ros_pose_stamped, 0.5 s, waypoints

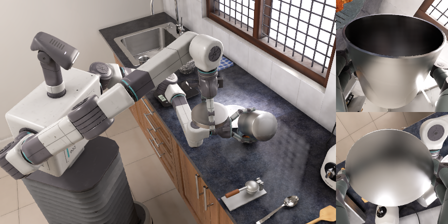R 641 77 338, 0 0 -100, -37 93 0, 119, tips 0 -73 146, 12 62 147, -12 62 147. L 760 286 129, 90 42 -7, -15 45 88, 108, tips 0 63 147, 12 -62 148, -12 -61 148. Camera 868 -697 995, -35 71 -62, 93 35 -12
right_pose: {position: {x: 0.6411, y: 0.0773, z: 0.3383}, orientation: {x: -0.189, y: 0.982, z: -0.001, w: 0.000}}
right_gripper: {position: 0.1187}
right_thumb: {thumb_x: 0.0000, thumb_y: -0.0734, thumb_z: 0.1457}
right_index: {index_x: 0.0115, index_y: 0.0623, index_z: 0.1472}
right_middle: {middle_x: -0.0115, middle_y: 0.0625, middle_z: 0.1472}
left_pose: {position: {x: 0.7603, y: 0.2860, z: 0.1287}, orientation: {x: 0.231, y: 0.693, z: 0.469, w: 0.497}}
left_gripper: {position: 0.1075}
left_thumb: {thumb_x: 0.0000, thumb_y: 0.0633, thumb_z: 0.1470}
left_index: {index_x: 0.0115, index_y: -0.0618, index_z: 0.1477}
left_middle: {middle_x: -0.0115, middle_y: -0.0608, middle_z: 0.1480}

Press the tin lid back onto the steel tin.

right_pose: {position: {x: 0.6412, y: 0.0772, z: 0.3384}, orientation: {x: -0.189, y: 0.982, z: -0.001, w: 0.000}}
right_gripper: {position: 0.1039}
right_thumb: {thumb_x: 0.0000, thumb_y: -0.0330, thumb_z: 0.1517}
right_index: {index_x: 0.0115, index_y: 0.0271, index_z: 0.1475}
right_middle: {middle_x: -0.0115, middle_y: 0.0273, middle_z: 0.1474}
left_pose: {position: {x: 0.7547, y: 0.2921, z: 0.1296}, orientation: {x: 0.197, y: 0.692, z: 0.451, w: 0.528}}
left_gripper: {position: 0.0929}
left_thumb: {thumb_x: 0.0000, thumb_y: 0.0218, thumb_z: 0.1458}
left_index: {index_x: 0.0115, index_y: -0.0278, index_z: 0.1487}
left_middle: {middle_x: -0.0115, middle_y: -0.0293, middle_z: 0.1488}
